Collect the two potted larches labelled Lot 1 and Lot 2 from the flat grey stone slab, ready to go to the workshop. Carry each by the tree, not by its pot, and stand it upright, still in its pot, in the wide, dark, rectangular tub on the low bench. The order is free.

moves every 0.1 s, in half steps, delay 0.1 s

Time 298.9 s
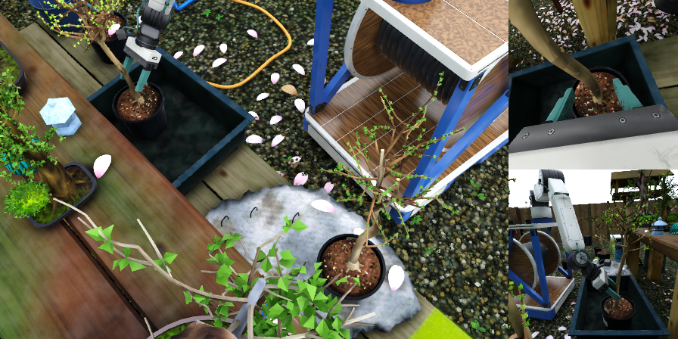C560 R387765484453570446429506570070

R574488533500494500500
R590488516500488500500
R588490478499480498500
R577496439499474498500
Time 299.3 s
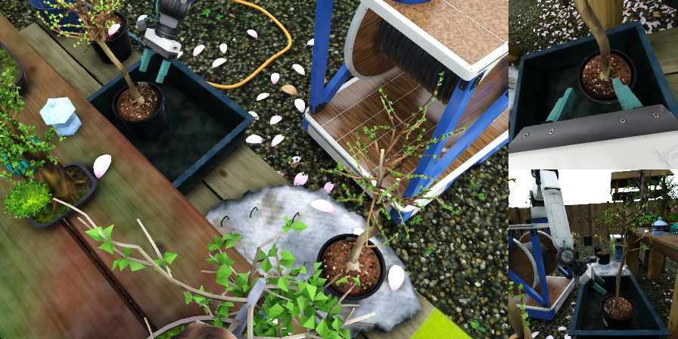C560 R404763489457571444425507566070

R567500415497472499500
R561502411497472497500
R558504408497472497500
R555502407496472500500
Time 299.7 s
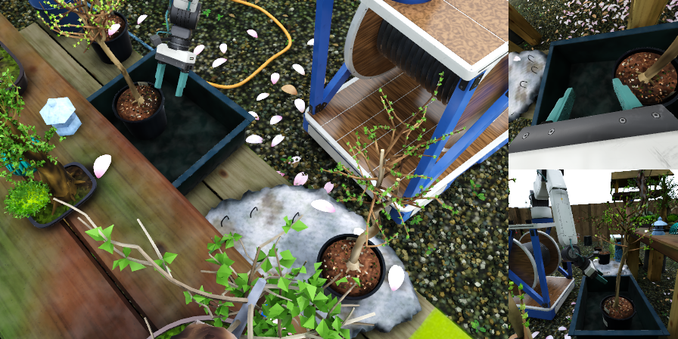C560 R420763468472570434412509546070

R556502409496472500500
R557502410497472499500
R559502412497472499500
R562502413496472500500
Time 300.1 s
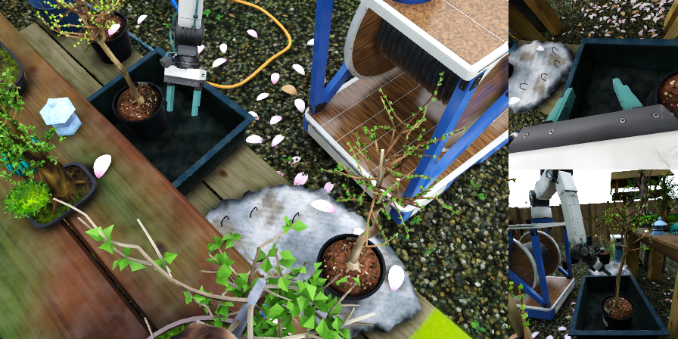C560 R433764448488568428404510526070

R563502415496472500500
R565500416496472500500
R566498418496472500500
R569498420496472501500
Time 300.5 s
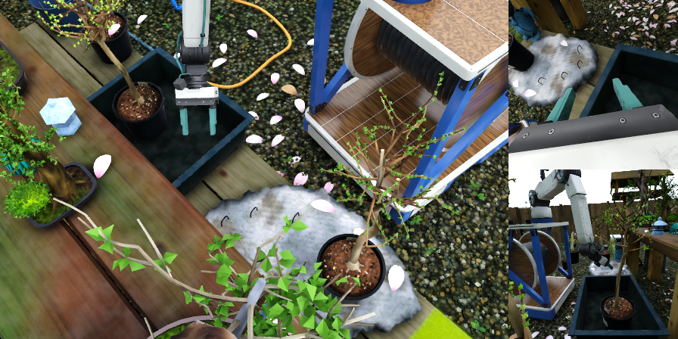C560 R445764431501566425401510507070

R573500423496470501500
R573498425496470501500
R575496425496470501500
R576494426496470501500
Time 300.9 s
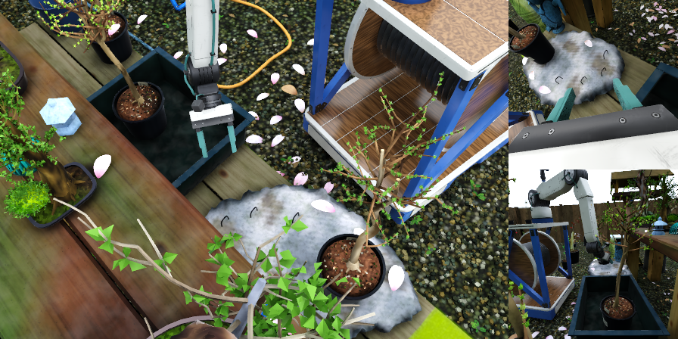C560 R461764414517565426402509485070

R577494428496470501500
R575492429495470504500
R575492429495470504500
R578492430495470504500
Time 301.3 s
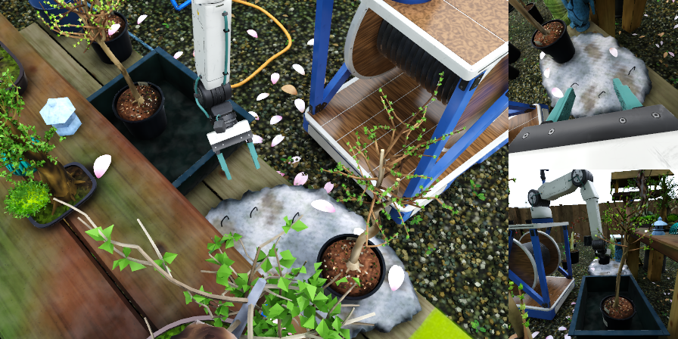C560 R478762398532563430408506462070

R578490430493470505500
R576490433493470505500
R576490433493470505500
R578488432493472505500
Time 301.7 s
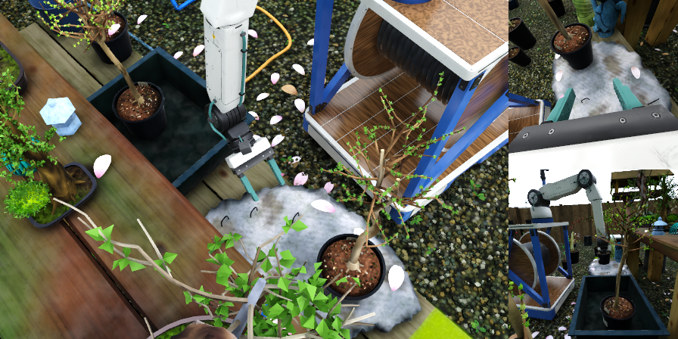C560 R495760382546562436419500442070

R579488434494472507500
R581488438494472507500
R581486439491474506500
R582486441491474506500
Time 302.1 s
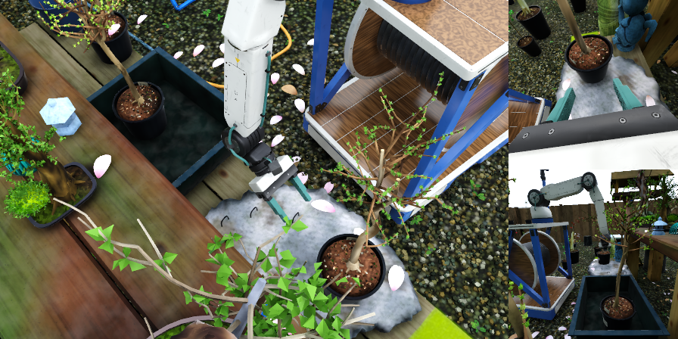C560 R513758368556562444433494426070

R574488449493476505500
R565490457494480502500
R548494470494486502500
R529496482496492501500
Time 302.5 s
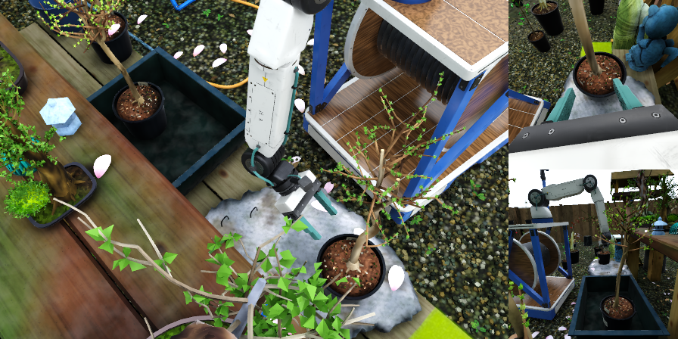C560 R530755356563561452448487416070

R514498492498496501500
hold
hold
hold
R509500494
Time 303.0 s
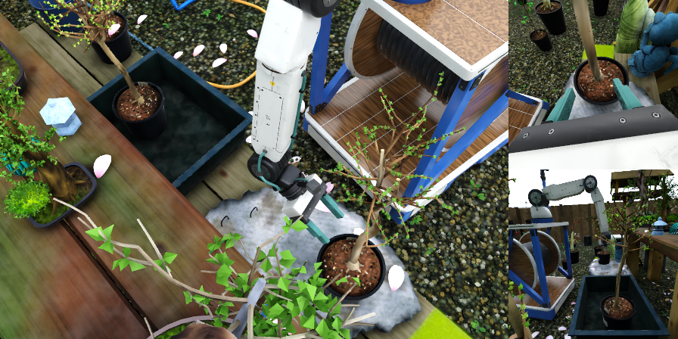C560 R531755355564561452449486415070

R520500486
R537500474
R550502465500500500476
R557502460
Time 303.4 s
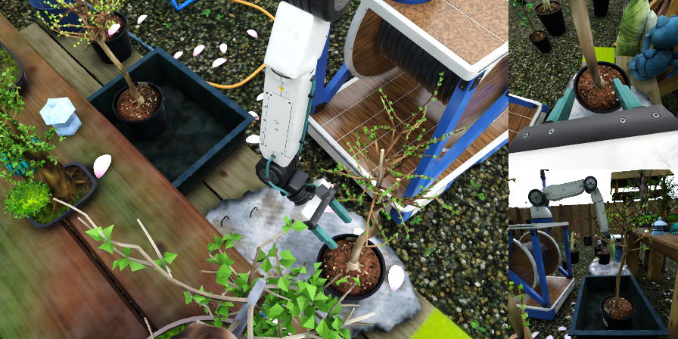C560 R537755351564561452449486415070

R552502462
R538502472
R523500482
R510500492
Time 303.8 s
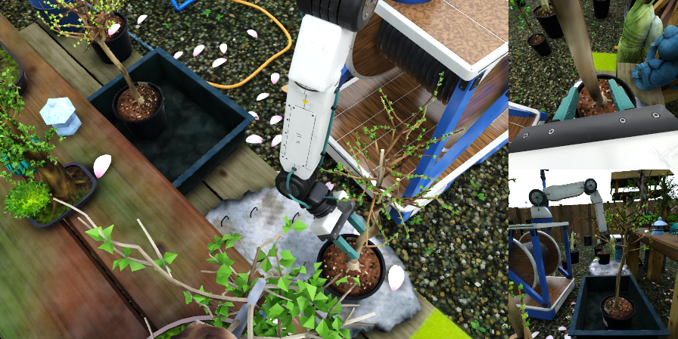C560 R547756344564561452449486415046

hold
R500500500
R500498500500500500468
hold
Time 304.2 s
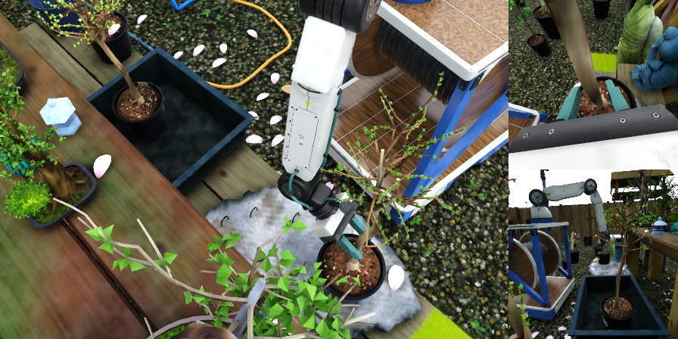C560 R548756343564561452449486415032

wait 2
R501498502500500500493
R501494502500502500504
R498484501
R494466502500502500500
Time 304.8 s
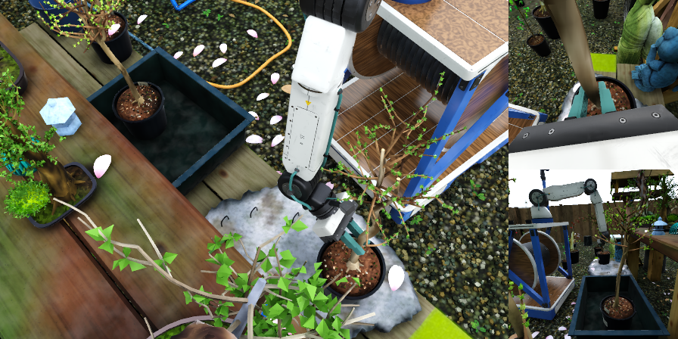C560 R548755343563561452448487415021

R492450501498504501500
R490442502496506500500
R491444504497506499500
R493458503
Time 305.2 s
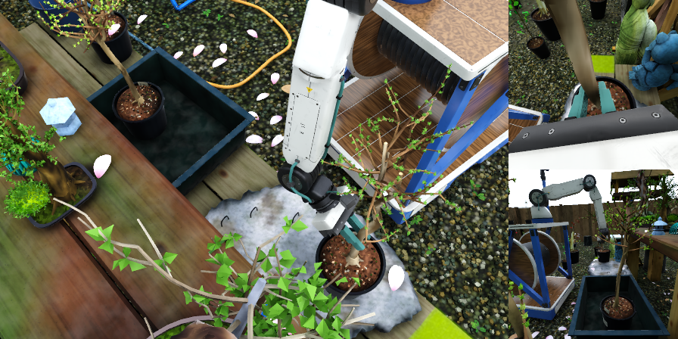C560 R547747344561561450446487417021

R494474502
R496486501496500500500
hold
hold
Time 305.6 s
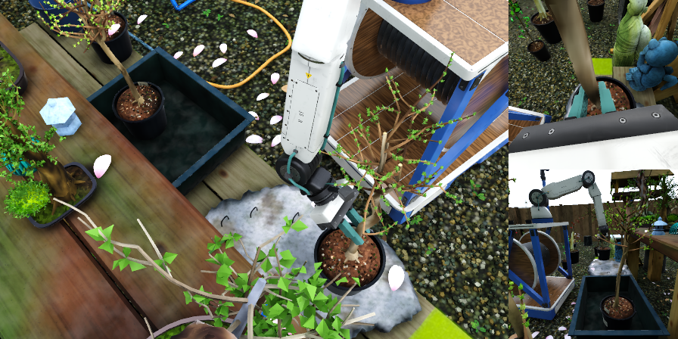C560 R546742344561561449445487418021

hold
hold
R491490506498504501500
R479484513498506501500
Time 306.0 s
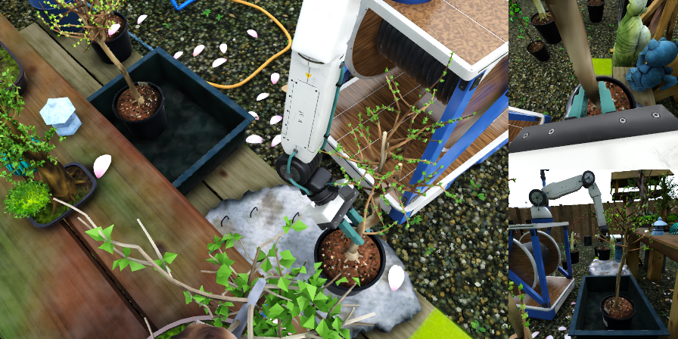C560 R546742344561561449444487418021

R460474525497510499500
R444468533497514499500
R428464546498518501500
R418462554498522501500
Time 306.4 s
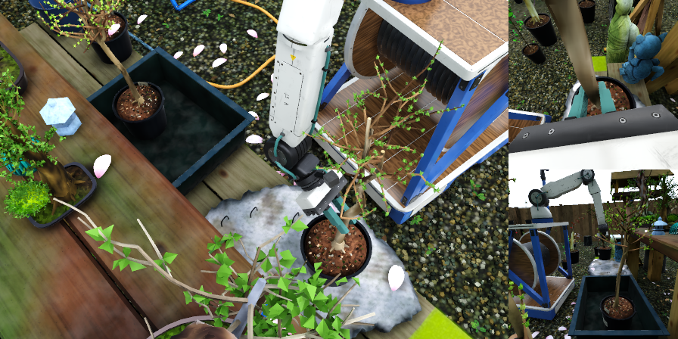C560 R534737352555561443436487425021

R412462559497524499500
R412466561497524499500
R413472563498524501500
R414474565498524501500
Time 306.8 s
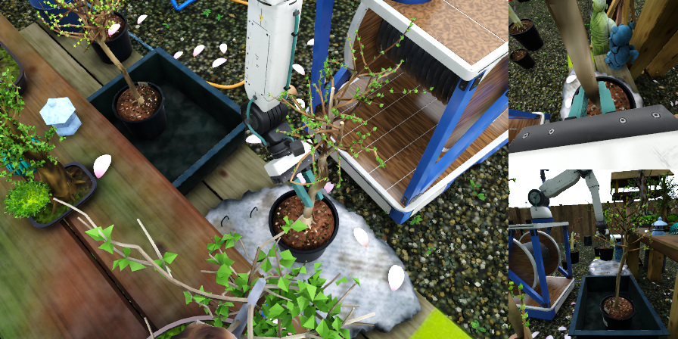C560 R515730365543561433423487438021

R413476567497524499500
R413478567497526499500
R414482569498526501500
R417486572498526501500
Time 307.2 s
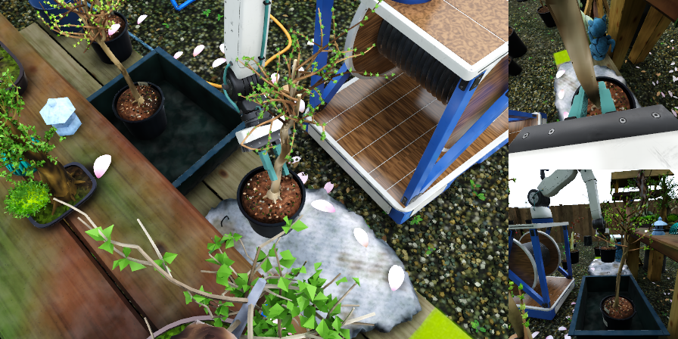C560 R496727380529561426412487454021

R415488573498526501500
R415488573498526501500
R415488573498526501500
R418488574498524501500
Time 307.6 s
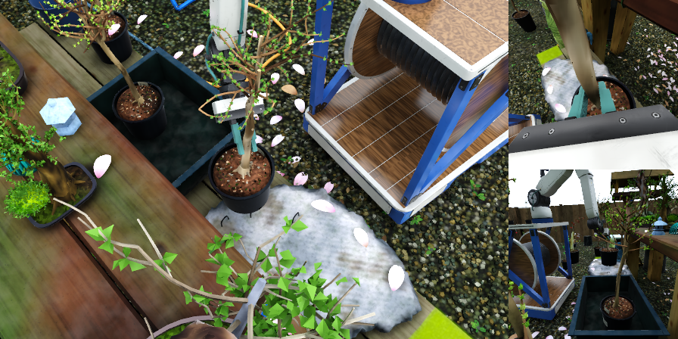C560 R479725394516561422405487470021

R416490575498524501500
R416490577498524501500
R418490576498524501500
R416490577498522501500
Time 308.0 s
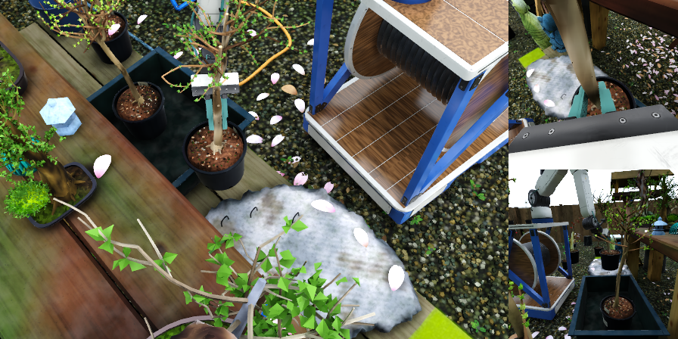C560 R461724411502561421402487488021

R416492575498522501500
R416494577499522503500
R418500574499520503500
R419508571498520501500
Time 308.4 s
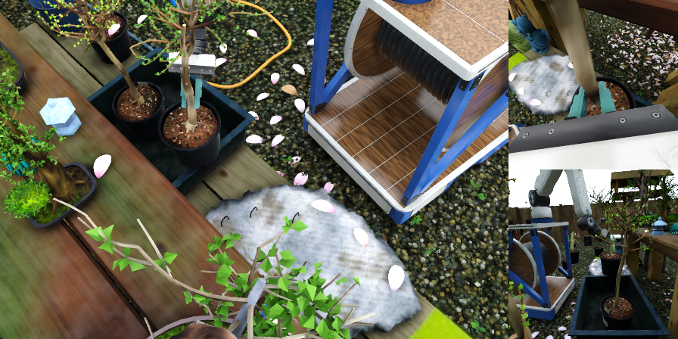C560 R440724430487561422401487507021

R427528559498518501500
R439548546499514503500
R458574530499508503500
R474590515500504500500
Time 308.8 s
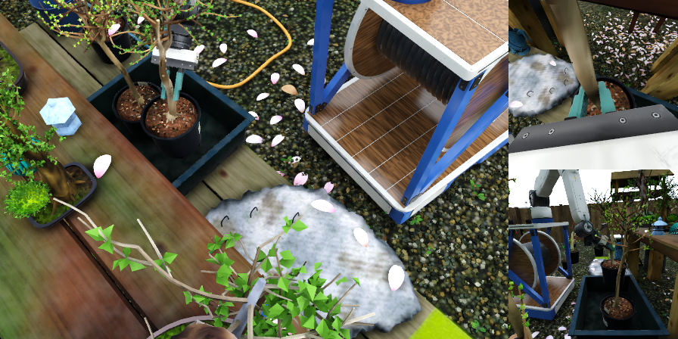C560 R428733440479560423402487516021

R487600505
R494596502500502500500
R501580502
R502560499
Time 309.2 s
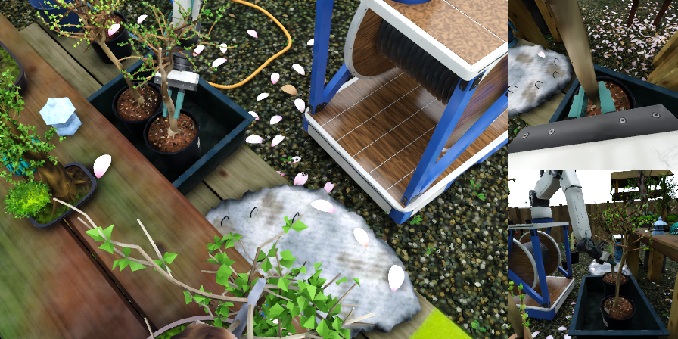C560 R425755441478560423403487518021

R500538500
R502522499
R501510502
R501506502
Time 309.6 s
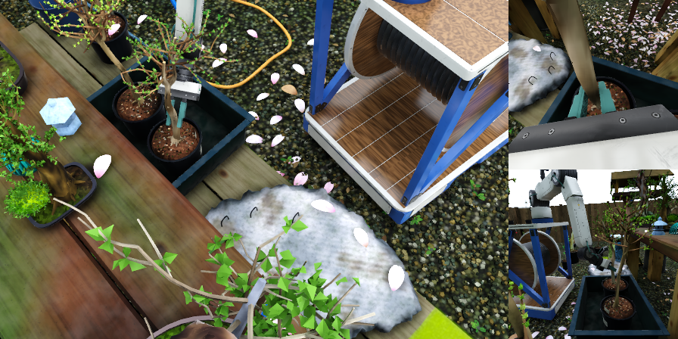C560 R424763441477560424403486518021

R503504501
hold
hold
R501496502498500501500
hold
